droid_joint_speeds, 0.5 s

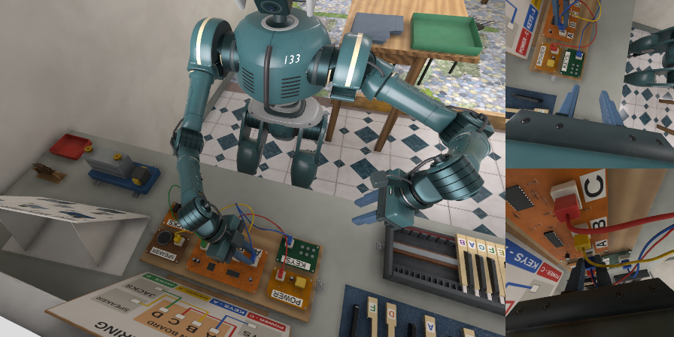R joints 55 -1 -40 61 -119 84 130, 551 75 64, -1 58 -82, -100 0 1, 19. L joints 57 68 -37 101 -71 99 -57, 420 309 214, -1 -49 -87, -100 0 1, 38. Torso joints 361. Base. Camera 768 203 770, -56 -24 -79, -34 94 -5

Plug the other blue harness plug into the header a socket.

[-0.03, -0.01, -0.02, -0.08, -0.01, -0.07, -0.07, 0.92, 0.00, -0.01, 0.00, -0.01, 0.00, 0.00, -0.01, 0.65, 0.000, 0.000, 0.000, 0.000]
